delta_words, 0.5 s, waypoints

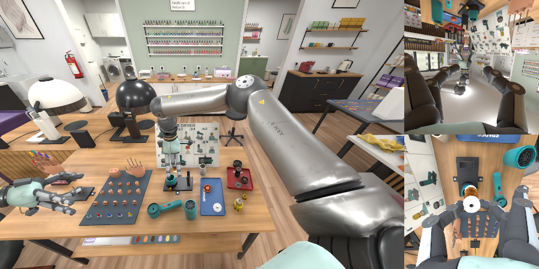R -135 506 462, 1 100 -1, 11 -1 -99, 23, tips 0 -21 143, 23 84 143, 0 20 145, -23 85 143. L -454 435 290, 78 34 52, -55 0 83, 44, tips 0 31 145, 23 -101 131, 0 -30 147, -23 -101 131. Base. Head -24 36. Camera 729, 0 59 80, 100 0 0

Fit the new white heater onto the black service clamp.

R left 45 down 18 away 13 tipaway 0 close 15t500541474i500505496m500444451r500500500 L right 0 open 1t500500500i500498498m500500500r500498498 B500500500 E501500
